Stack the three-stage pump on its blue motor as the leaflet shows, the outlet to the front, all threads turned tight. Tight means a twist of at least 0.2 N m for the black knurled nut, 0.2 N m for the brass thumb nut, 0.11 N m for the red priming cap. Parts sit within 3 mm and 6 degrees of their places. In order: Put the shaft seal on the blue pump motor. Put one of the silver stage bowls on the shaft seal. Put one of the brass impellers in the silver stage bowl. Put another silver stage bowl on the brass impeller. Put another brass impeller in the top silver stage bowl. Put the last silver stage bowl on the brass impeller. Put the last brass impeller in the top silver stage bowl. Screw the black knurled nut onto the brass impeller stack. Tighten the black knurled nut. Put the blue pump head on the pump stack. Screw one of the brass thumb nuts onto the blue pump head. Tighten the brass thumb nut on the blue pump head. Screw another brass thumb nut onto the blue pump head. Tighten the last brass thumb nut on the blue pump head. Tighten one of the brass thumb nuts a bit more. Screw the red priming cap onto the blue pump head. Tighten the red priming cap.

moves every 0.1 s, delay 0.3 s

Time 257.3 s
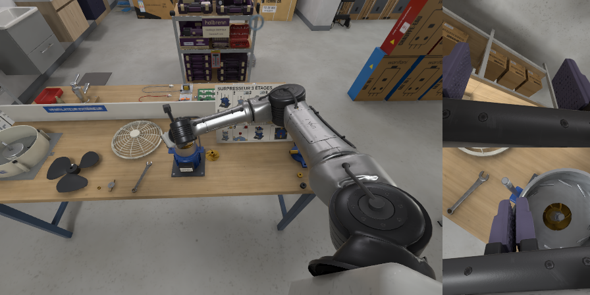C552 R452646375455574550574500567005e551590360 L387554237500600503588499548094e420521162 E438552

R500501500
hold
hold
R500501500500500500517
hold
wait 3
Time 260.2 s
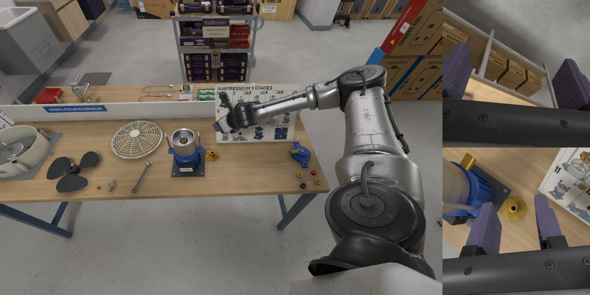C552 R502647396450571549570500572040e593573355 L387554237500600503588499548094e420521162 E438552

R480551493501498501500e467530506
R481547493
R484535495501499501500
R490525496
R496513498
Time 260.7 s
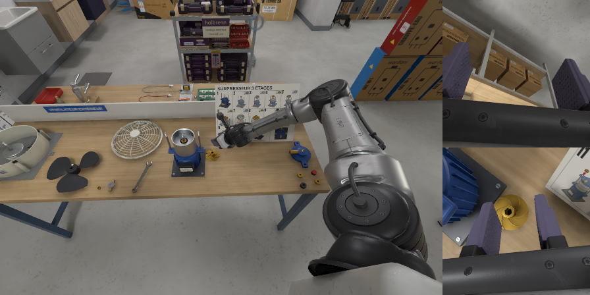C552 R495675395447570548567500574040e578588358 L387554237500600503588499548094e420521162 E438552

hold
hold
hold
R495506501
R490513502
R490519502
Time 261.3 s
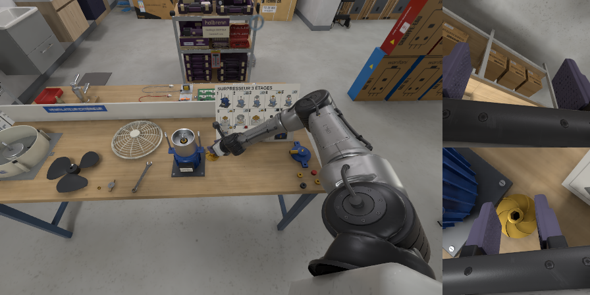C552 R492682394446570548566500575040e574593358 L387554237500600503588499548094e420521162 E438552

R494521502
R498518500
R499511500
R500505500
R500502500
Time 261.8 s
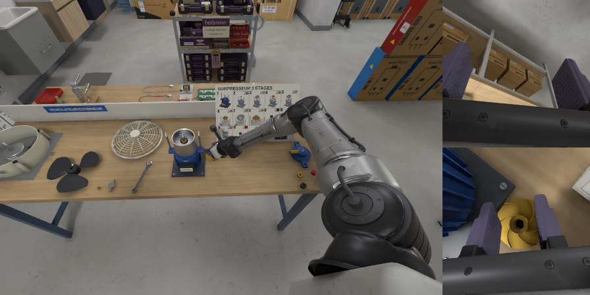C552 R489690395446570548566500575040e569600356 L387554237500600503588499548094e420521162 E438552

hold
R500500500500500500460
hold
hold
hold
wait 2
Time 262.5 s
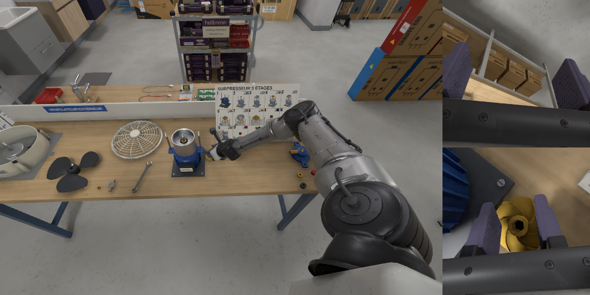C552 R489692395446570548566500575040e568601356 L387554237500600503588499548094e420521162 E438552

hold
hold
hold
hold
R501490501500502500500
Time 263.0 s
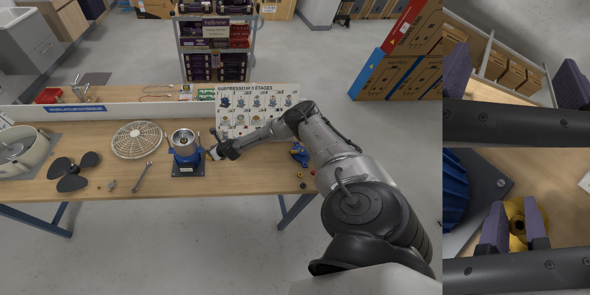C552 R489692395446570548566500575020e568601356 L387554237500600503588499548094e420521162 E438552

R503478502500504500500
R505464503500507500500
R506455504500510500500
R506450504500511500500
R506448503500511500500
R506448503500511500500
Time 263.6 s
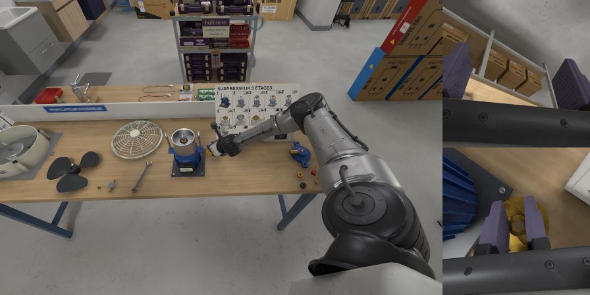C552 R491678396451570553574500568020e573592358 L387554237500600503588499548094e420521162 E438552

R505448503500511500500
R503447503500512500500
R501447502500513500500
R496447500500514500500
R489450497500515500500
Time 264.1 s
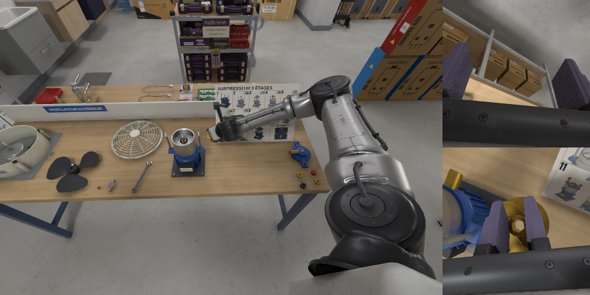C552 R494651397464570562586500551020e582580358 L387554237500600503588499548094e420521162 E438552

R476460492500515500500
R465472487501515500500
R457488483501514500500e447513507
R454501481500513501500e441515504
R456512482500512500500e443517500
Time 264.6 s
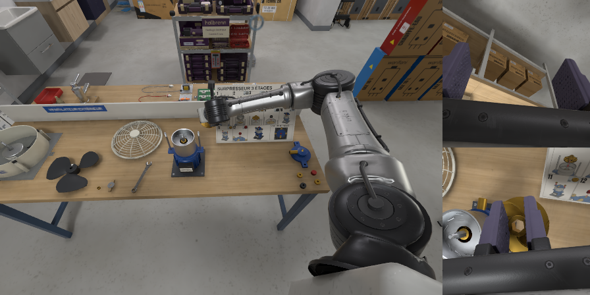C552 R485628394481570569596499526020e574579360 L387554237500600503588499548094e420521162 E438552

R461517484500511500500e447519496
R472516488500508500500e462514495
R482513492500505500500
R492507497
hold
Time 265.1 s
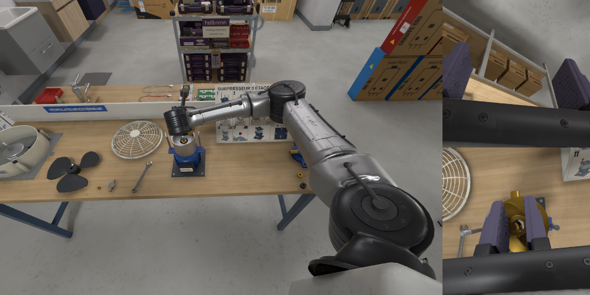C551 R459639382495570571600500507020e542593358 L383560234500600503588499548094e417527159 E438552

hold
hold
R500504500501501501500
R501510500
R501514500
R500515500
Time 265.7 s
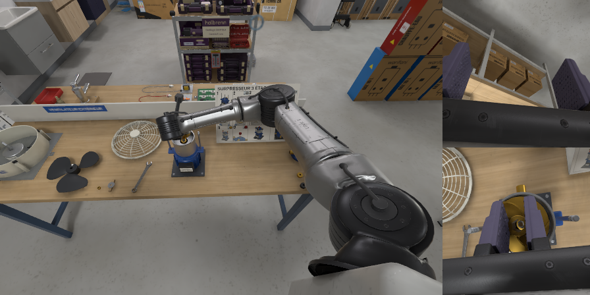C551 R457641382497570572600500505020e538594357 L383560234500600503588499548094e417527159 E438552

R500517500
R499518500
R500515500
R500510500
R500504500
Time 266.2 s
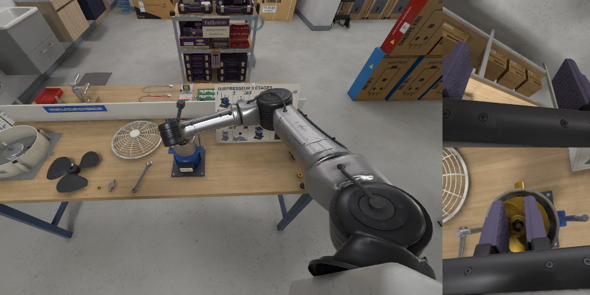C551 R457649381497569572600501504020e537598356 L383560234500600503588499548094e417527159 E438552

R500501500
hold
hold
R500500500500500500520
hold
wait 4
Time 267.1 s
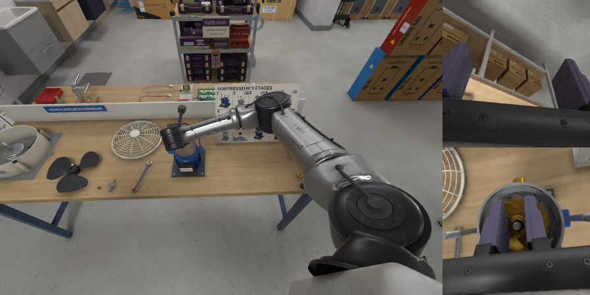C551 R457653382497569572600500504020e537599356 L383560234500600503588499548094e417527159 E438552

hold
hold
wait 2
R502494491498499499500
R506487481496499499500
R517484472493499498500
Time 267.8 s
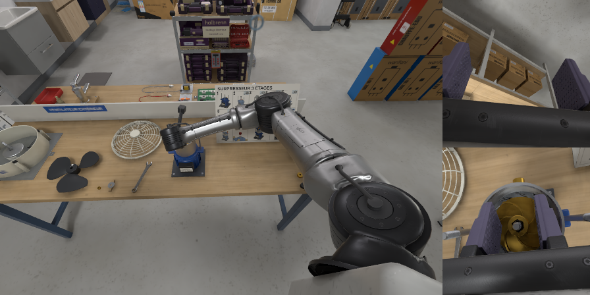C551 R457653382497569572600500504040e537599356 L383560234500600503588499548094e417527159 E438552

R530486468491498497503
R543494471490497497500
R551503478489497498500
R555510484490498498500
R555513488491498498500
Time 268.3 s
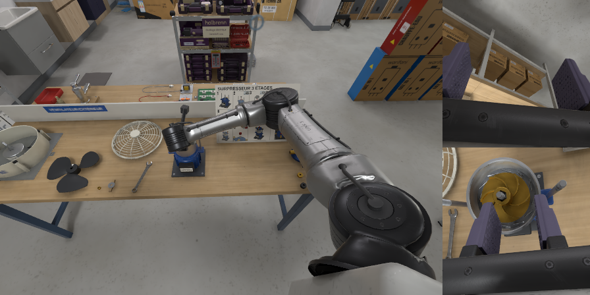C551 R467646369497577564600498507040e549595358 L383560234500600503588499548094e417527159 E438552

R555516491491498497500
R555517493491498498500
R555517493492498498500
R555517493492498498500
R554517493492498498500
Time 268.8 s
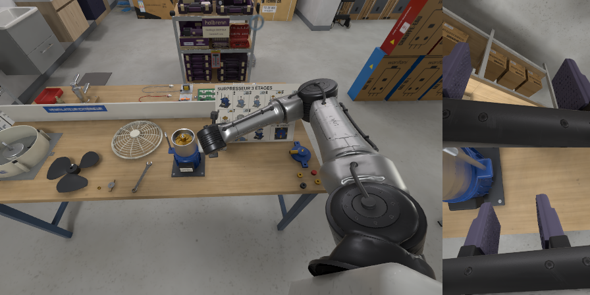C551 R495652362498587550599495512043e575587357 L383560234500600503588499548094e417527159 E438552

R554517494492498499500
R554517493492498499500
R555516493492497499500e530474484
R554516493492497499500e527477483
R554516494492498499500
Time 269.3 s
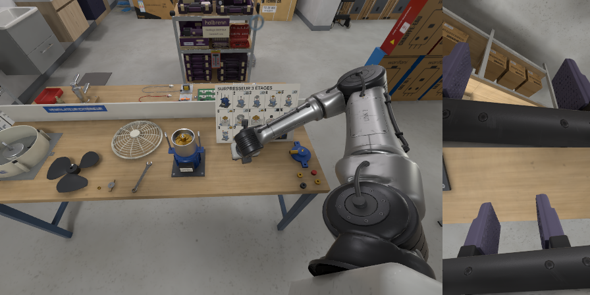C551 R525662359498593537598495517043e595573350 L383560234500600503588499548094e417527159 E438552

R554517493492498498500
R553517493492497499500
R552519493492497499500
R552521493492498499500e506490494
R551524493491498499500e502497498
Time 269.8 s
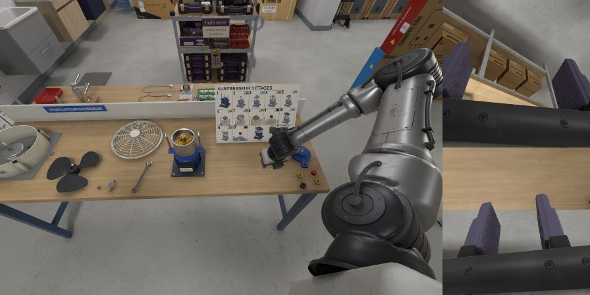C551 R554671355499597523597496522043e606561343 L383560234500600503588499548094e417527159 E438552

R550527493491497499500
R545530492492497499500
R539531492493498499500
R528526494494498500500
R517519496496499500500
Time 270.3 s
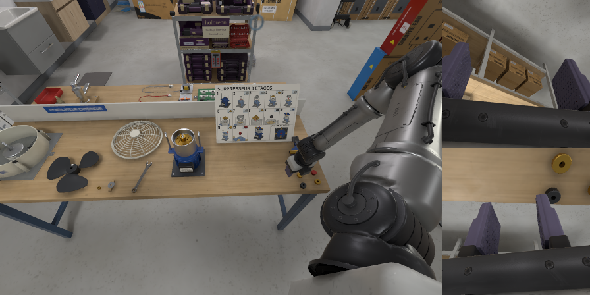C551 R581684352500600507596498528043e606561343 L383560234500600503588499548094e417527159 E438552

R508510498
R503504499
hold
hold
hold
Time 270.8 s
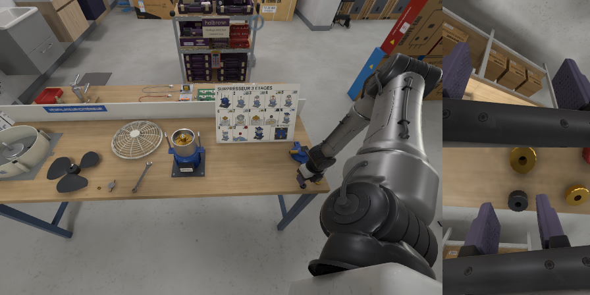C551 R592694349500600500595500530043e602567346 L383560234500600503588499548094e417527159 E438552

hold
R500505497
R501511493
R501516493
R501517497
R500514499
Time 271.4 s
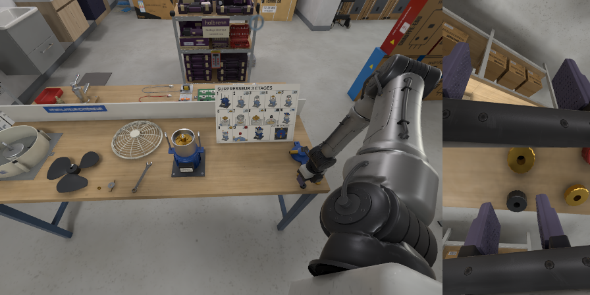C551 R592696348500600500595500530043e602569346 L383560234500600503588499548094e417527159 E438552

R500509500
R500505500
hold
hold
R500500500500500500460
